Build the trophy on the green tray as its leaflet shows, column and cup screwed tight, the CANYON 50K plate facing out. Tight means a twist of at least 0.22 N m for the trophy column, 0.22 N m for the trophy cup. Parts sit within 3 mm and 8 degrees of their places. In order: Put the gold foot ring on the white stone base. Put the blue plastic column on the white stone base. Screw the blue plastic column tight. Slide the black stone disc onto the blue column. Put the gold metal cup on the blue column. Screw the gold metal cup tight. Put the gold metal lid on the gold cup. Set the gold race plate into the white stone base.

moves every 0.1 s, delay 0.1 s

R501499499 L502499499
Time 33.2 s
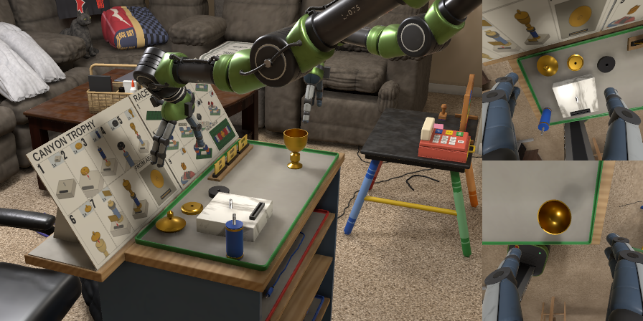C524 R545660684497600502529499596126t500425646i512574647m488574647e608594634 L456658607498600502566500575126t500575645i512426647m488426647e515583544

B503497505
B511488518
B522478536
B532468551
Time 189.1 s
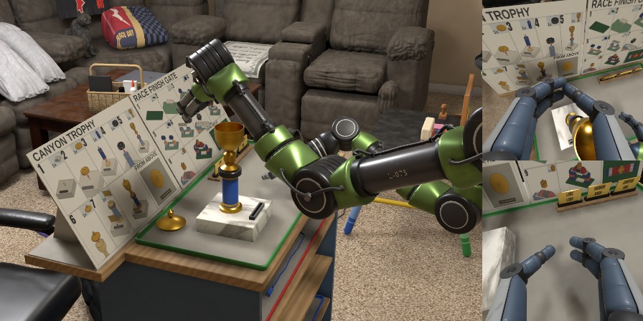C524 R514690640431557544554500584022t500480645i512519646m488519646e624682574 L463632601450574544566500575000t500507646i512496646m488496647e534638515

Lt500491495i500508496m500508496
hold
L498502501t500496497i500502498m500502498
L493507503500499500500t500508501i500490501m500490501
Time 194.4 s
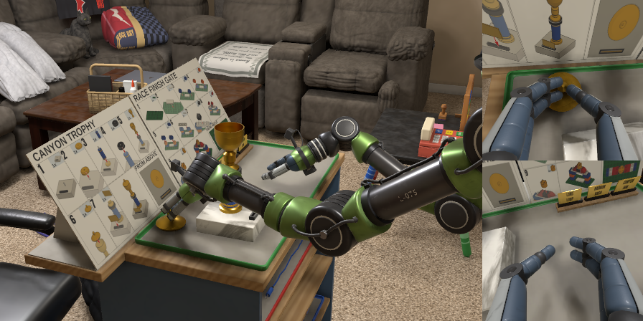C524 R514690640431557544554500584022t500480645i512519646m488519646e624682574 L451694596443574535553500585004t500514644i512492646m488493646e540652506

L499470497i500507497
L499459494
L498445492
L499436490t500493498i500508497m500504499
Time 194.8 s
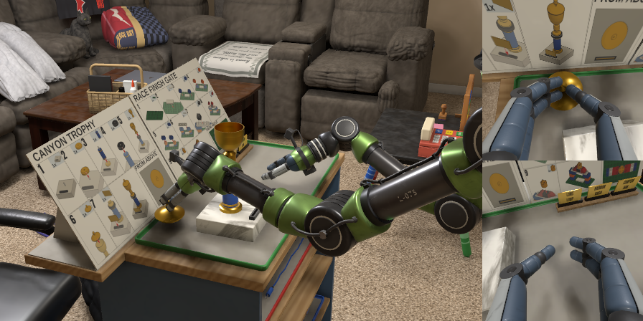C524 R514690640431557544554500584022t500480645i512519646m488519646e624682574 L450684596443574535553500585004t500513645i512491646m488493646e539652506

L501430488t500492497i500509496m500505498
L504428487t500491497i500510496
L509427487
L515427488m500506498
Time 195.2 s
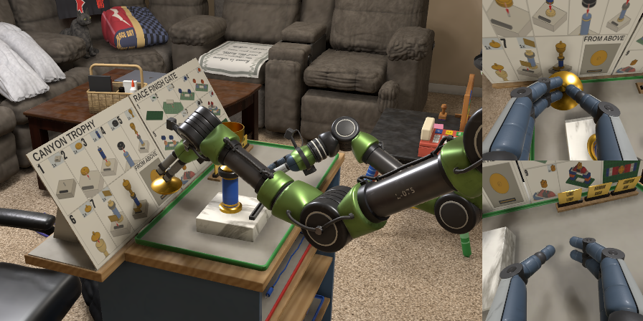C524 R514690640431557544554500584022t500480645i512519646m488519646e624682574 L451660592443574535553500585003t500513645i512492646m488493646e536649507

L522430489
L530433491
L539440494
L547447497
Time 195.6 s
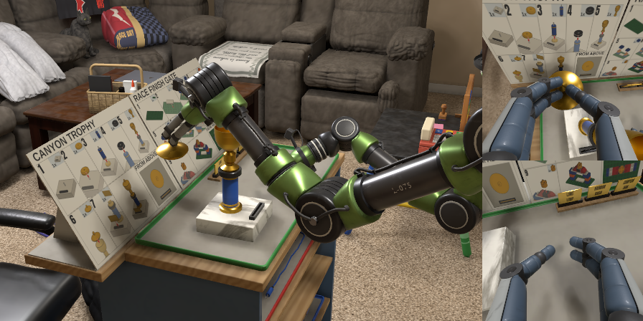C524 R514690640431557544554500584022t500480645i512519646m488519646e624682574 L458636588443574535553500585003t500513645i512492646m488494646e536645510

L556458503
L562470507
L565486512
L562497514
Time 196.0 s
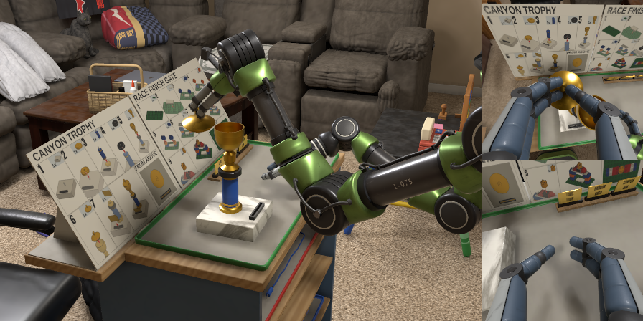C524 R514690640431557544554500584022t500480645i512519646m488519646e624682574 L477623589443574535553500585003t500513645i512492646m488494646e542647515

L552506513
L538509511
L522510506
L511507502t500495498i500508496m500503498
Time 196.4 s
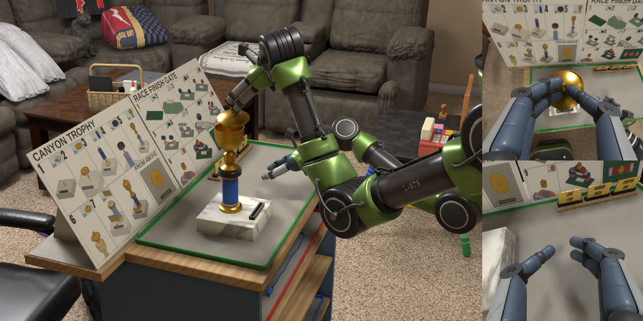C524 R514690640431557544554500584022t500480645i512519646m488519646e623682574 L494625594443574535553500585003t500513645i512492646m488494646e550651517

hold
L502501499
Li500508497
hold
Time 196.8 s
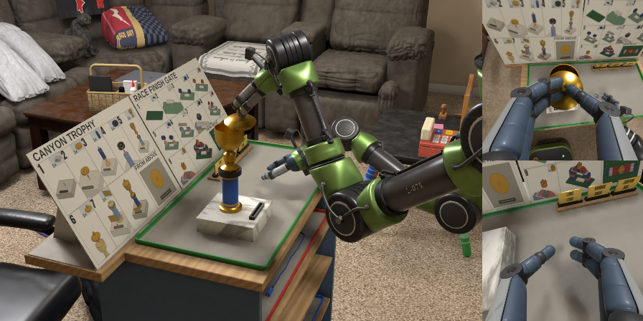C524 R514690640431557544554500584022t500480645i512519646m488519646e623682574 L495626594443574535553500585004t500513645i512492646m488494646e551652517

hold
hold
L498499500
L494499503
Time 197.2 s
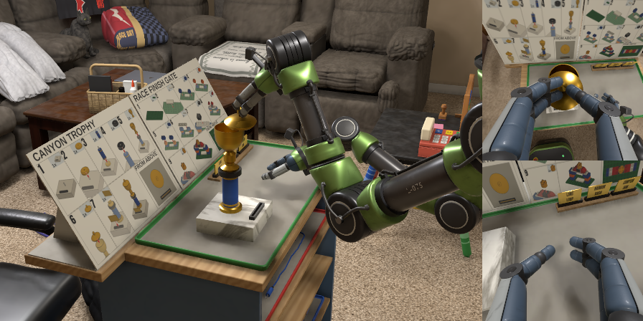C524 R514690640431557544554500584022t500480645i512519646m488519646e623682574 L495626594443574535553500585004t500513645i512492646m488494646e551652517

L490500506
L487500508500500499500
L486502509
L487502508
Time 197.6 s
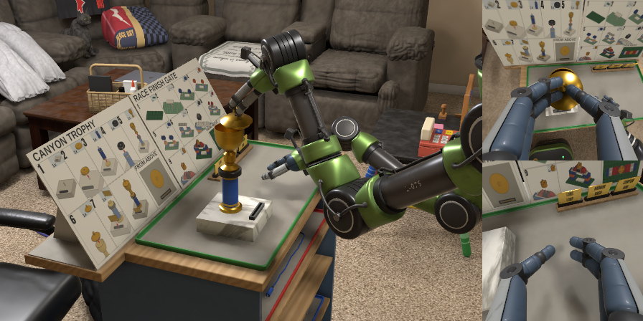C524 R514690640431557544554500584022t500480645i512519646m488519646e623682574 L492627597443575535553500585004t500513645i512492646m488494646e549650518

L491503505
L496503502500500501500t500494498i500509496
L499503499t500492497i500510496m500504498
L501503498t500491497i500510495m500505498
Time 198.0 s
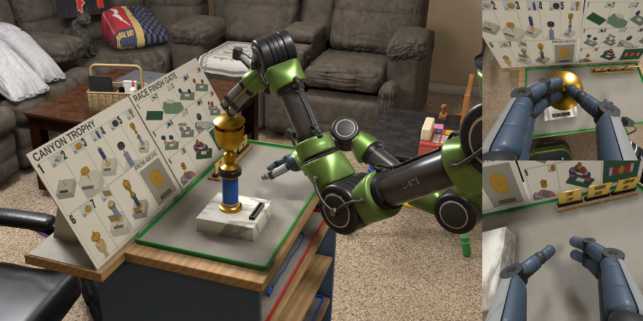C524 R514690640431557544554500584022t500480645i512519646m488519646e624682574 L489628599443575535553500585004t500513645i512492646m488494646e548649518

L501504498500500500500
L501504498
L501503498t500492497
L501501497
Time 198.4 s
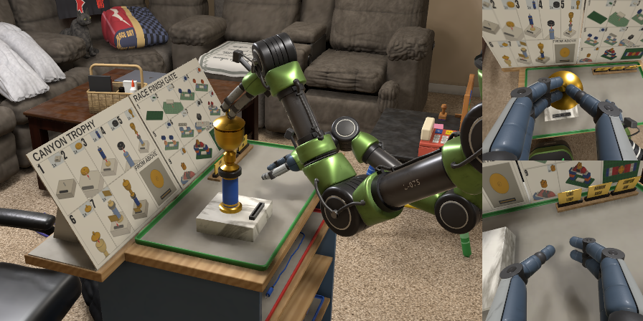C524 R514690640431557544554500584022t500480645i512519646m488519646e624682574 L489630599443575535553501585003t500513645i512492646m488493646e549650518

L502500496499500500500
L501500497498500499500t500494498i500509496m500504498
L501500499495500498500t500495499i500508497m500503499
L499501501493500497500
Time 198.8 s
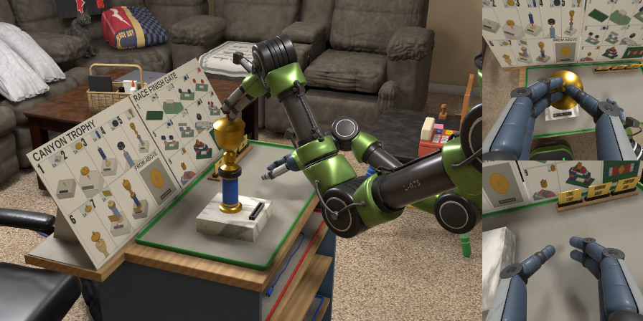C524 R514690640431557544554500584022t500480645i512519646m488519646e624682574 L489630598444575534553501585003t500513645i512492646m488494646e549650518

L499501503492500496500t500495498
L499501503492500496500
L499501502
L500500501497500499500
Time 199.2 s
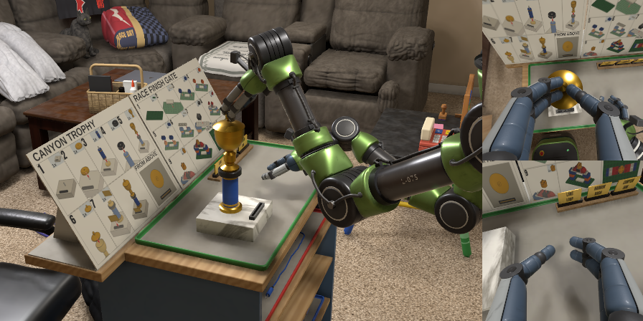C524 R514690640431557544554500584022t500480645i512519646m488519646e624682574 L489631600447581526553507585004t500514645i512492646m488494646e547644522

hold
L500500499t500493497
Lt500494498m500502499
hold
Lt500493497i500509496m500503498
Lt500491497m500504498
R501498502500501500500 Lt500496498i500505498m500502499
R503495506500503500500 Lt500501500i500500501m500500501
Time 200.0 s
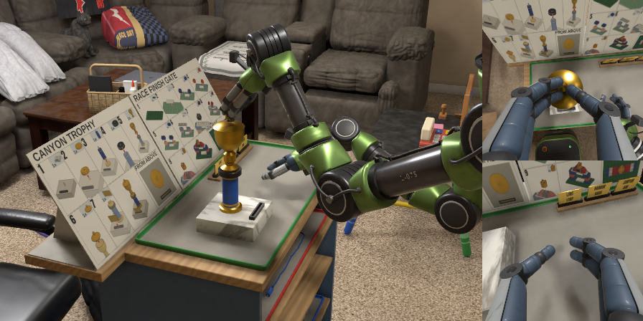C524 R514690640431557544554500584022t500480645i512519646m488519646e623682574 L488631600447581525553508584003t500514645i512492646m488494646e547644522

R506490517500507500500 Lt500502500i500498500m500498500
R510485529500513500500 Lt500503500i500497500m500497500
R513481542501518501500 L500498499t500504500i500496500m500495500
R517479553501522501500 L500495499t500508500i500489500m500487500
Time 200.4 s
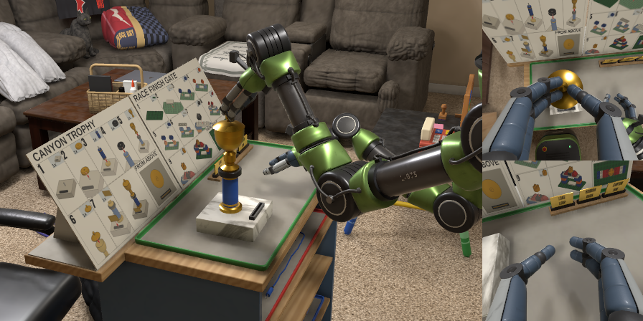C524 R516686647436557551562500579022t500480645i512519646m488519646e622682576 L488631600447581525553508584008t500516645i512490646m488492646e547644522

R519479560501524501500 L500489497i500487500m500486500
R521481564501526501500 L500482493t500503500i500491500m500490500
R521485564501526500500 L498477483501500501500
R521487565501526500500 L494476470503500503500
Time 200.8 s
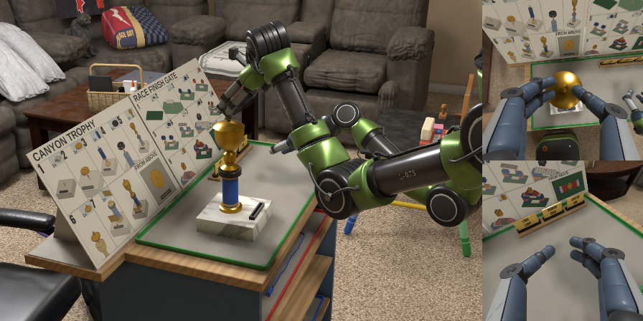C524 R523680668452556567581500558022t500480645i512519646m488519646e618680583 L488627599447581525553508584026t500523645i512479646m488480646e545642523

R520489566502526500500 L490480454505500505500
R521491567502527500500 L487486440506500506500
R520492567502526500500 L485495431506501506500
R521493567501526500500 L484505427507501507500
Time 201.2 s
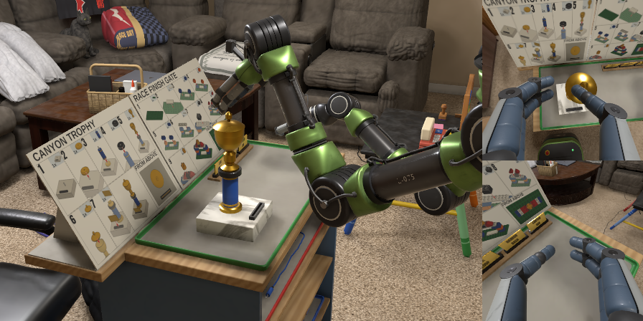C524 R531677692475555579595500531022t500480645i512519646m488519646e613676592 L484621584443577530553506585026t500522645i512479646m488479646e541648513

R521494567501526500500 L484515427507501507500
R521495567501526500500 L485525429507500507500
R521496568502526500500 L486534433507500507500
R520497568502526500500 L487543439507500507500
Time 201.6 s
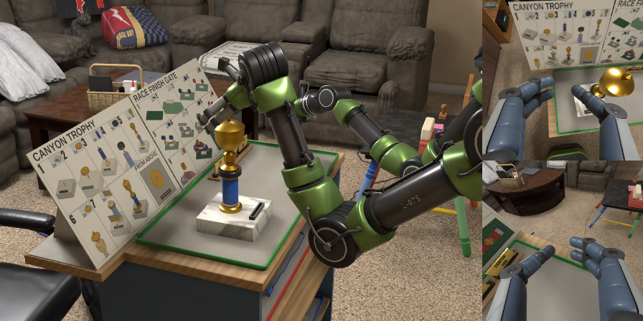C524 R539675716500555584600500500022t500480645i512519646m488519646e606669604 L478626560437569537553503585026t500522645i512479646m488479646e543662495

R519497565502525500500 L489547447507500507500
R518498559501523500500 L491549456506500506500
R514498547501518500500 L494542467505500505500
R511499534501513500500 L496532478504500504500
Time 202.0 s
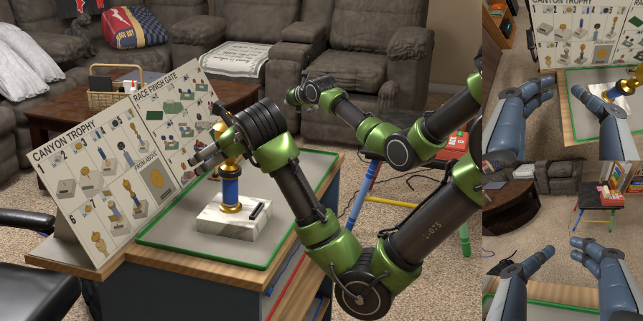C524 R547675738524554581596500472022t500480645i512519646m488519646e598656618 L474642542433561542554501584026t500522645i512479646m488479646e555674478

R507499520501508500500 L498520487
hold
hold
hold
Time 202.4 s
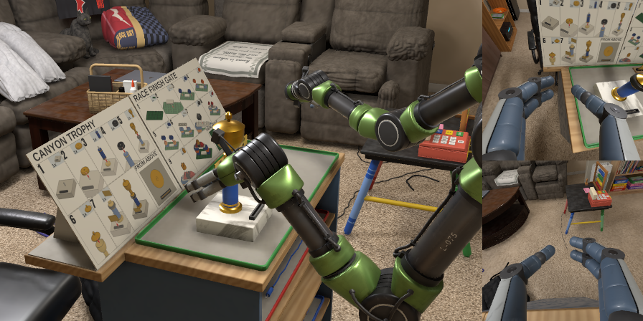C524 R549675745532553579593500463022t500480645i512519646m488519646e596651623 L473649538431557544554500584026t500522645i512479646m488479646e560676475

hold
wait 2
B504505500
B510515500
B517526500
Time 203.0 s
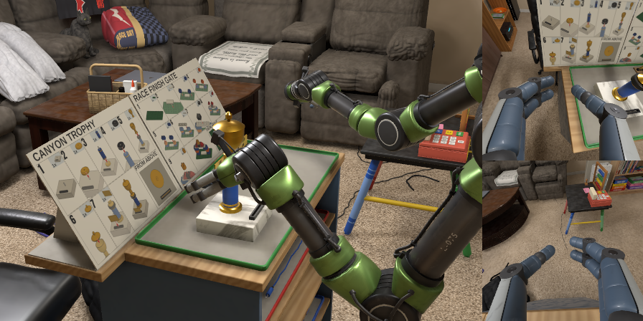C524 R549675745531553579593501463022t500480645i512519646m488519646e595651622 L472649538431557544553500585026t500522645i512479646m488479646e559676475

R496497496500500499500 L496502495 B523535500
B528543500
B532549500
B535552500
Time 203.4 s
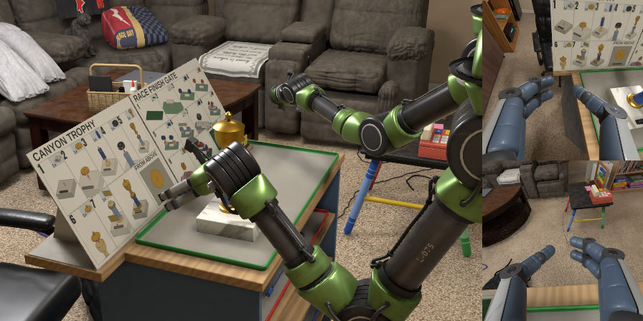C524 R531675733532553579593500463022t500480645i512519646m488519646e576651609 L455649526431558544553500585026t500522645i512479646m488479646e540676461

B536553500
B535553501
B533550501
B529545500
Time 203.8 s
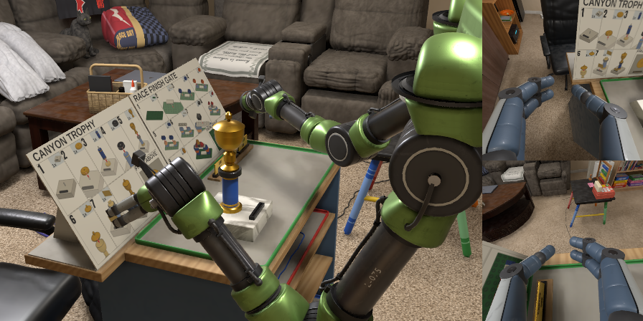C524 R508675718532553579593500463022t500480645i512519646m488519646e553651594 L432649511431558544553500585026t500522645i512479646m488479646e517676446

B525538500
B520530500
B513520500
B506509500
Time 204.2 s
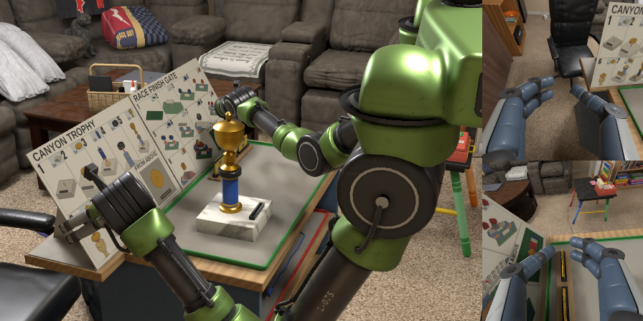C524 R493674707532553579593500463022t500480645i512519646m488519646e540651585 L417649500431558544553499585026t500522645i512479646m488479646e504676437

hold
hold
hold
hold
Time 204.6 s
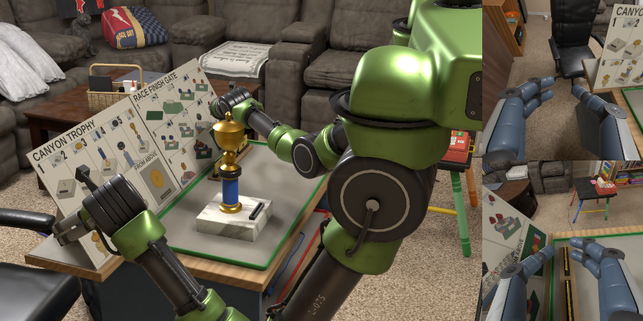C524 R493675707532553579593500463022t500480645i512519646m488519646e540651585 L417649500431557544553500585026t500522645i512479646m488479646e504676437

hold
hold
hold
hold
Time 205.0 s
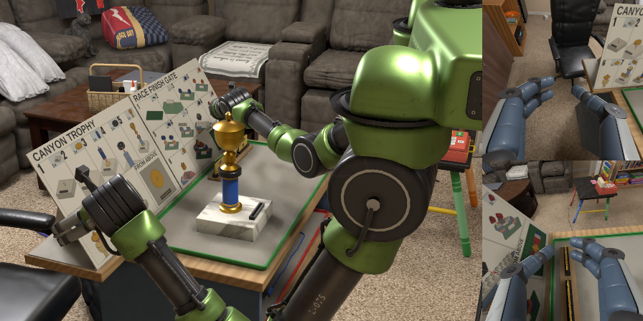C524 R492675707532553579593500463022t500480645i512519646m488519646e540651585 L416649500431558544553500585026t500522645i512479646m488479646e504676437

hold
hold
hold
R501502498
R502507499
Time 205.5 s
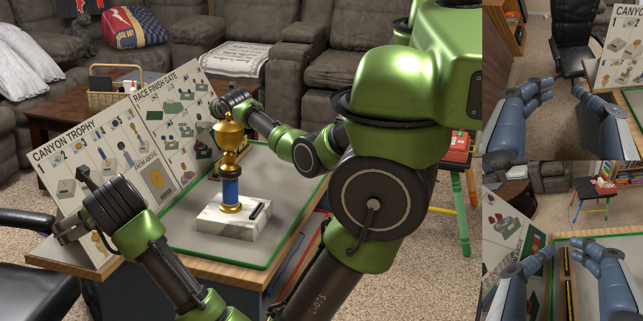C524 R493675707532553579593500463022t500480645i512519646m488519646e540651585 L416649500431558544553500585026t500522645i512479646m488479646e504676437

R503515499
R503519499
R502519498
R502516498
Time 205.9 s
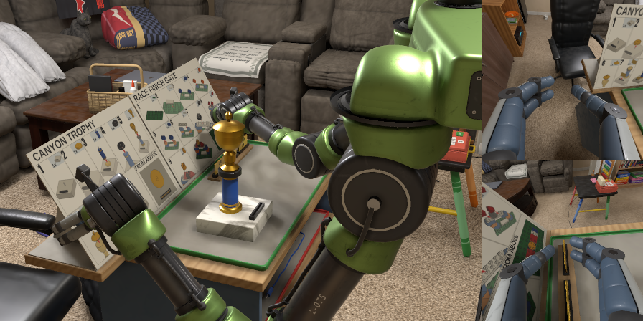C524 R493681707532553579593500463022t500480645i512519646m488519646e540651584 L416649500431558544553500585026t500522645i512479646m488479646e504676437

R501511498
R501506499
hold
hold
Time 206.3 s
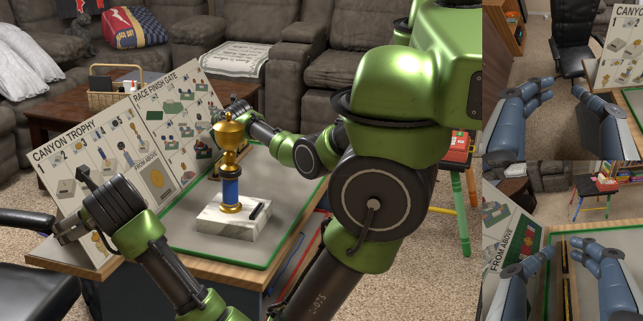C524 R493684707532553579593500463022t500480645i512519646m488519646e540651584 L416649500431558544553500585026t500522645i512479646m488479646e504676437

R501499498
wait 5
R501498499
R501497499
hold
hold
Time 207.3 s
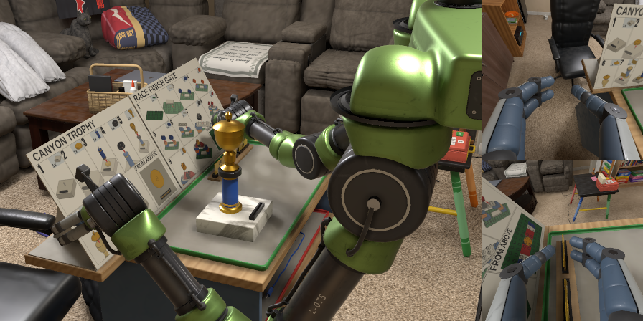C524 R493684707532553579593500463022t500480645i512519646m488519646e540652584 L416649500431558544553500585026t500522645i512479646m488479646e504676437

hold
R500502498
R500507498
R500514498
R501518498500501500500
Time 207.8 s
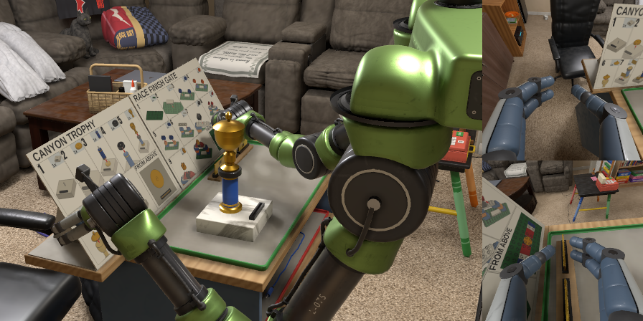C524 R493686707532553579593500463022t500480645i512519646m488519646e540651584 L416649500431558544553500585026t500522645i512479646m488479646e504676437

R501520498
R500518498
R500513498
R500507498
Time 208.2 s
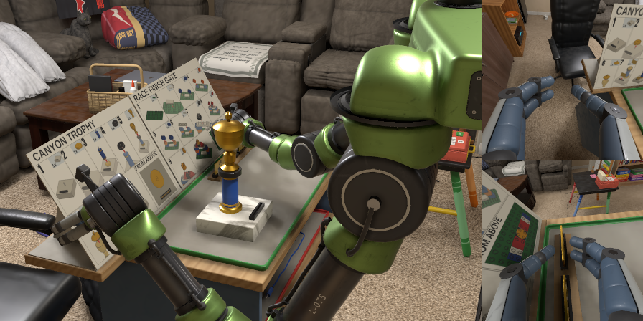C524 R493692707532553578592499462022t500480645i512519646m488519646e540651585 L416649500431558544553500585026t500522645i512479646m488479646e504676437

hold
hold
hold
Rt500504500i500496500m500497500
Rt500505500m500496500
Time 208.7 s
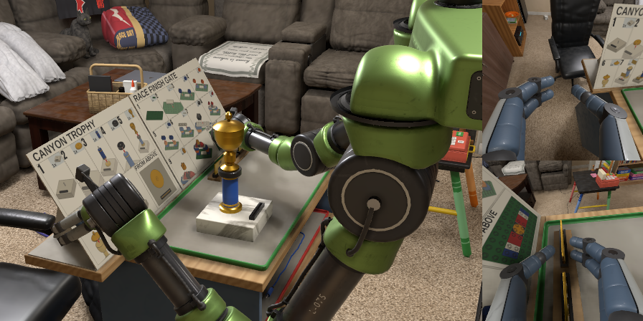C524 R493695707532553578593500462021t500480645i512519646m488518646e539650585 L416649500431558544553500585026t500522645i512479646m488479646e504676437

Ri500496500m500496500
Rt500505500i500495500m500496500
Rt500505500m500496500
Rt500505500i500496500m500496500
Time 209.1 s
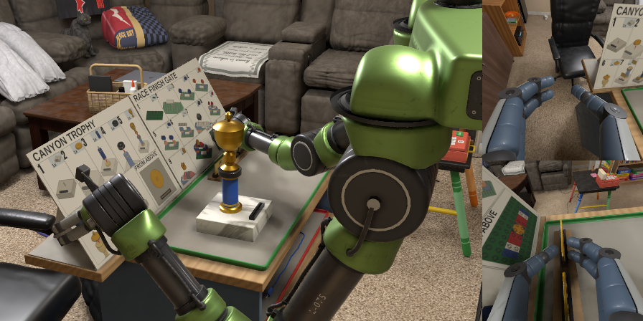C524 R493695707532553578593500462010t500486645i512513646m488514646e539650585 L416649500431558544553500585026t500522645i512479646m488479646e504676437

Rt500505500i500495500m500496500
Rt500505500i500495500m500496500
Rt500505500i500495500m500496500
Rt500502500i500495500m500495500
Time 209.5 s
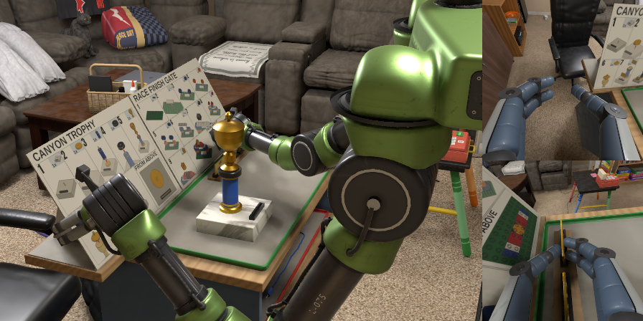C524 R493695707532553578593500462001t500491646i512509647m488510647e539650585 L416649500431558544553500585026t500522645i512479646m488479646e504676437

Ri500499500m500499500
Rt500506497i500495498m500496498
Rt500512494i500492496m500493496
Rt500516492i500489495m500489495
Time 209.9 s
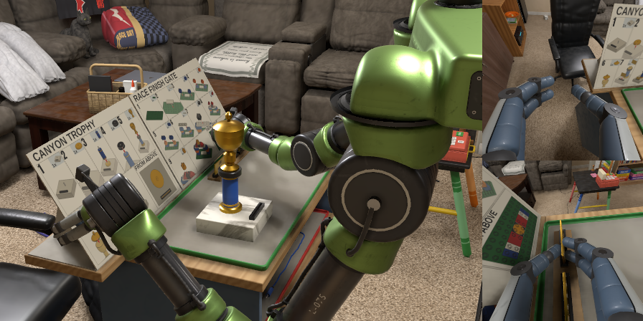C524 R493695707532553578593500462000t500492645i512508647m488508646e539650585 L416649500431558544553500585026t500522645i512479646m488479646e504676437

hold
R501496499i500489495
R502493498
R503488497
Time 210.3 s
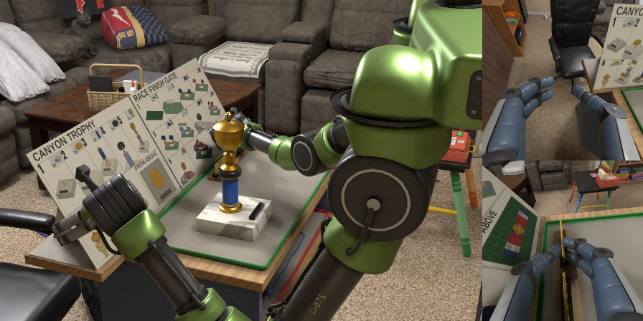C524 R493694707532553578593500462000t500493645i512508647m488508646e539650585 L416649500431558544553500585026t500522645i512479646m488479646e504676437

R507483495
R517478491
R528476484
R541475475
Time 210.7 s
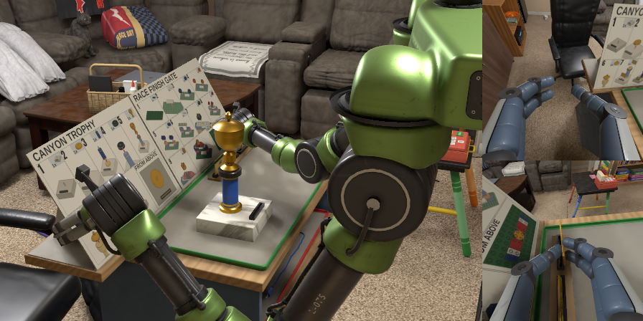C524 R496689705532553578593500462000t500493645i512508647m488508646e542654583 L416649500431558544553500585026t500522645i512479646m488479646e504676437

R551476467
R556478459500501499500
R555479453
R552481447
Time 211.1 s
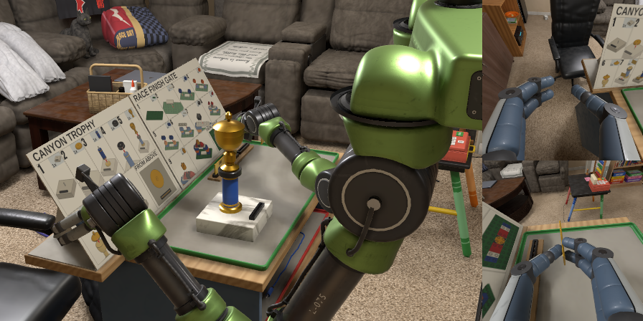C524 R513682693532553578593500462000t500493645i512508647m488508646e553667571 L417649500431558544553500585026t500522645i512479646m488479646e504676437

R547483443
R541485438
R536487434500502499500
R529490430
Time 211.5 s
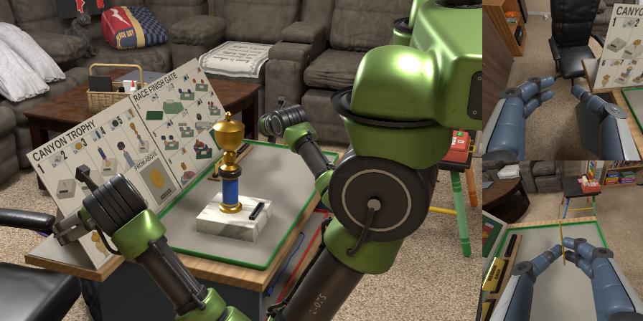C524 R528676673532553578593500462000t500493645i512508647m488508646e564678555 L416649500431558544553500585026t500522645i512479646m488479646e504676437

R523492428500502498500
R515494426
R509496425t500513493i500488494
R502499425
